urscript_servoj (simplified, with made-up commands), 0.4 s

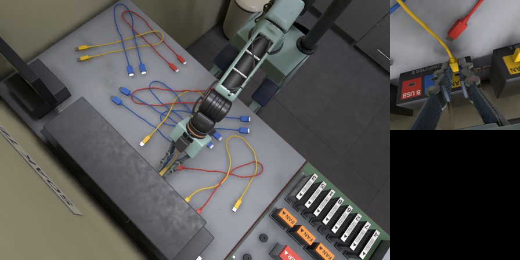R joints -22 29 -13 91 -3 24 14, 709 112 872, 60 0 -80, -1 100 0, 13. Torso joints 164. Base. Camera 851 229 1786, -31 -15 -94, -69 71 12
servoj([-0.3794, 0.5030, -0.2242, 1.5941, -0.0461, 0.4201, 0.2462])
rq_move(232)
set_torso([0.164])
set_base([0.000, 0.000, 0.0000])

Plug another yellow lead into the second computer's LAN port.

servoj([-0.3631, 0.5372, -0.2146, 1.5408, -0.0388, 0.4334, 0.2367])
rq_move(255)
